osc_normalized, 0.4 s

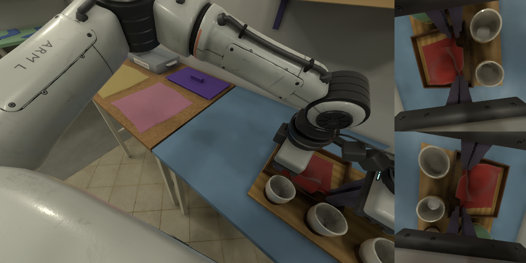R 391 -220 817, 25 -5 -97, 92 -28 26, 8. L 430 -93 816, 24 -9 -97, -93 28 -25, 2. Base. Camera 142 32 1186, 62 27 -74, 41 -91 0

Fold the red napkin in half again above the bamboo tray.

[-0.002, 0.000, -0.001, 0.000, 0.000, 0.000, 0.64, 0.000, 0.002, -0.005, 0.000, 0.000, 0.000, 0.75, 0.000, 0.000, 0.000]
